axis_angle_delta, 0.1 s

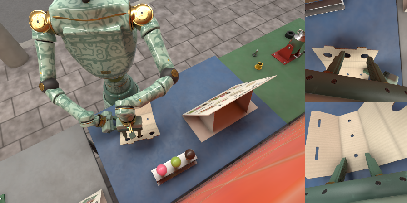R 430 88 18, -14 71 -69, 98 20 0, 46. L 546 169 142, 19 2 -98, 4 -100 -1, 55. Base. Camera 858 286 980, -51 -2 -86, 3 100 -3

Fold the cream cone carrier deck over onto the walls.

right position: 0.0 -0.2 -0.8; rotation: -0.99 0.08 0.08 1.0
left position: 1.4 1.8 0.1; rotation: -0.03 0.67 -0.74 7.7; gripper: 5.8
base: 0.0 0.0 0.0
